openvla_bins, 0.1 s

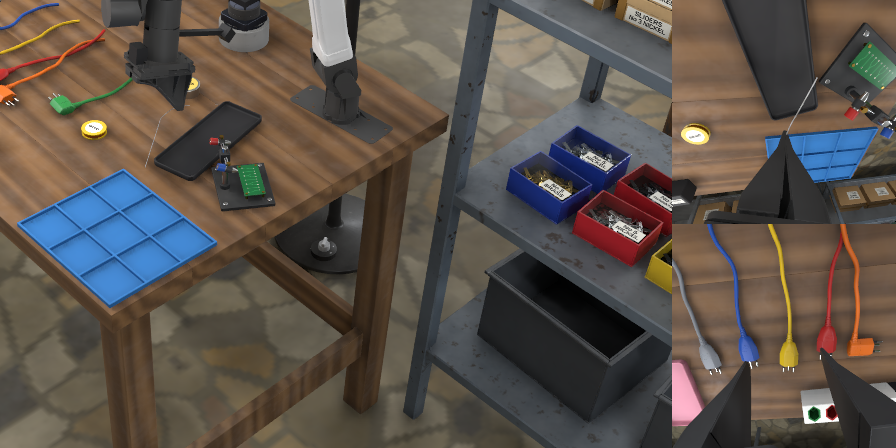R -659 -401 2062, -5 72 69, 78 46 -42, 75. L -263 -202 1890, -14 87 47, 55 47 -69, 0. Camera 1234, 7 -74 -67

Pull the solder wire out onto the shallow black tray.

128 128 128 128 128 128 255 135 121 139 125 128 119 0
